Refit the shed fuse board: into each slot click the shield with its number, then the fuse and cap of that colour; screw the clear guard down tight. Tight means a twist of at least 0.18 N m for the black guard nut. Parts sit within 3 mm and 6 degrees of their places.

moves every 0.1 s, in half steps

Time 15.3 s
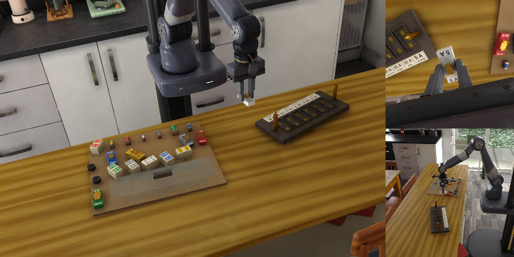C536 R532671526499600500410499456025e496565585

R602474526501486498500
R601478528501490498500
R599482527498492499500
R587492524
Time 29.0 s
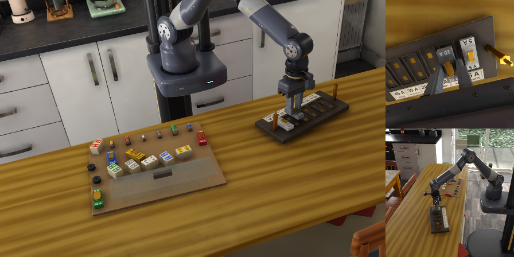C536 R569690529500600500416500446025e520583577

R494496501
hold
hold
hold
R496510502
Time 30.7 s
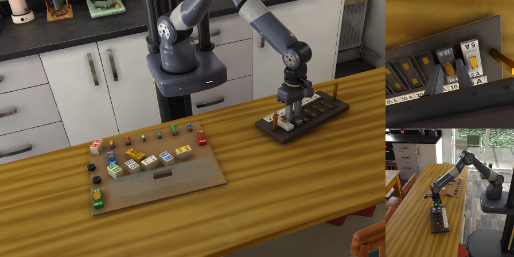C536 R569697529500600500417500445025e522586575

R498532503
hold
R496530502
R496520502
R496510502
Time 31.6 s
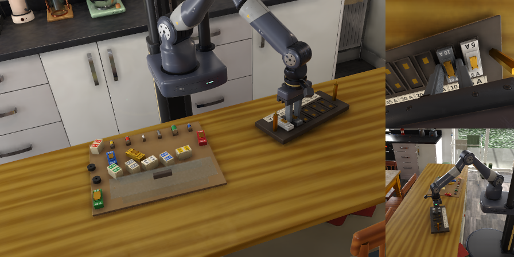C536 R569697529500600500417500445025e521586575

hold
R496494502500500500510
R496494502500500500505
R499496502
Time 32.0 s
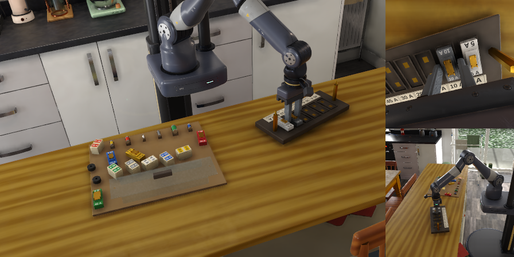C536 R568697529500600500417500445030e521586575

hold
R497488501
R497470501
R493446500
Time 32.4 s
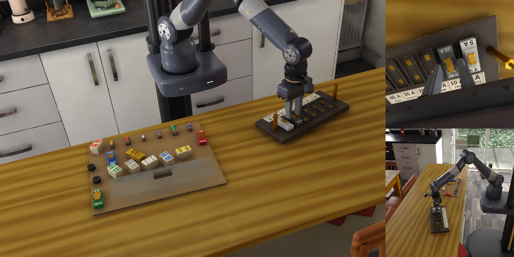C536 R568692529500600500417500445030e520584576

R482424498
R461420494
R434430488500502500500
R413448483
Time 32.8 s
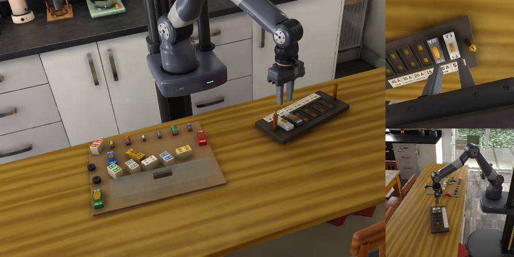C536 R558677527500600500416500446030e512575580

R398468481500502500500
R393484480500504500506
R392494479502506501500
R390502478502506501500
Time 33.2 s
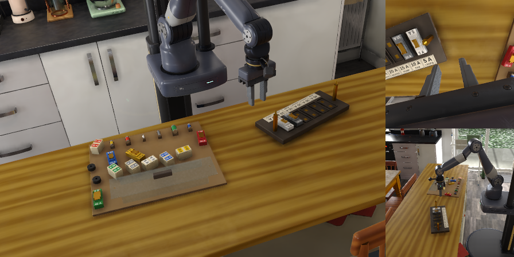C536 R535674522500600500414500448036e499569581

R390508478500506500500
R392508479499506502500
R390508478499508502500
R390510478500508500500
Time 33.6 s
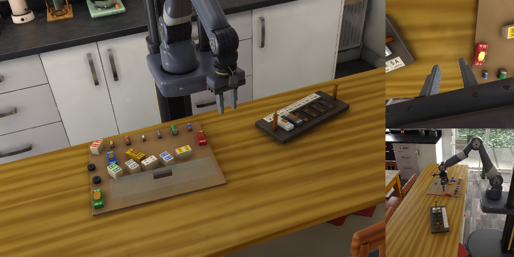C536 R511676517500600500412500453036e489567580

R392510479500508500500
R391510481499508502500
R392510479499508502500
R392510479499508502500
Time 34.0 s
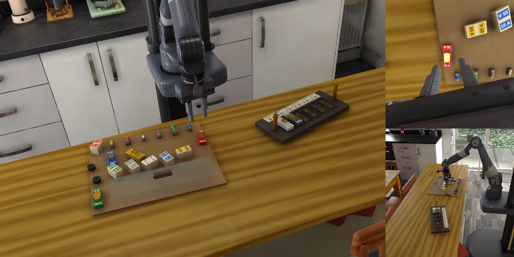C536 R487679512501600500409500459036e479567577

R393510480499508502500
R392508479500508500500
R392510479502508501500
R393510480501506503500
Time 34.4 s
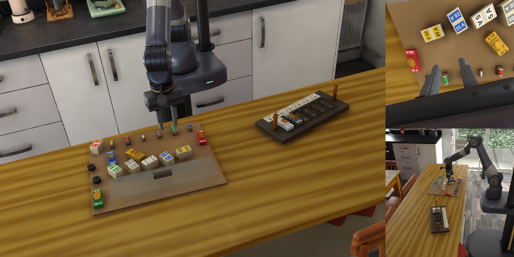C536 R464681507500600500407500464036e469569573

R392510479499506502500
R392512479499506502500
R393514480500504500500
R396516480500504500500
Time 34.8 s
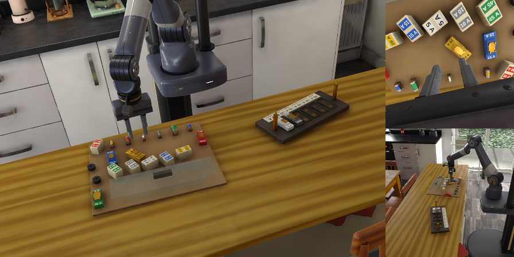C536 R440684503501600500405501467036e458574568

R396518480
R406522483
R422526487
R446528491
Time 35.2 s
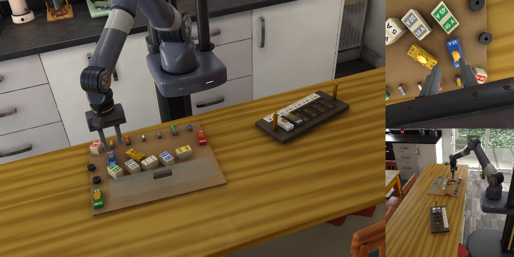C536 R421689499501600500405501468036e447582563

R472528496
R489520498
hold
hold
hold
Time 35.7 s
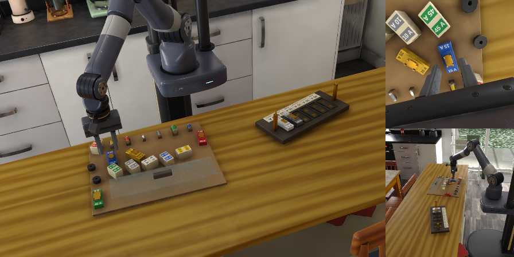C536 R418693498500600500405500468036e444585561

hold
hold
R503500502
hold
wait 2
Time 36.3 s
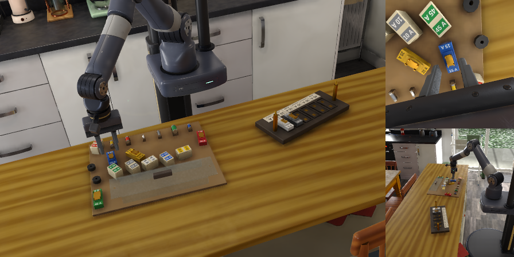C536 R419693498500600500405500468036e445585561

R502510501
R503522499
R501526498
R500524500
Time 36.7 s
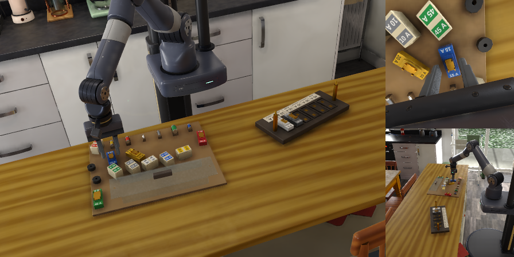C536 R419698498500600500405500468036e444587559

R502520501
R502514501
R499508502
hold
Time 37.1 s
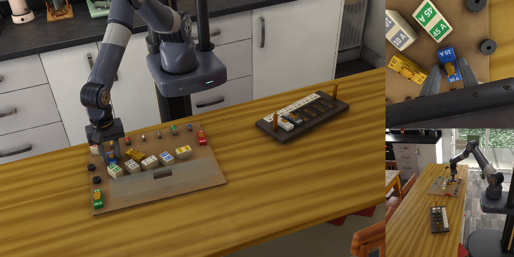C536 R419701498500600500405500468036e444588558

hold
R502498501500502500464
hold
hold
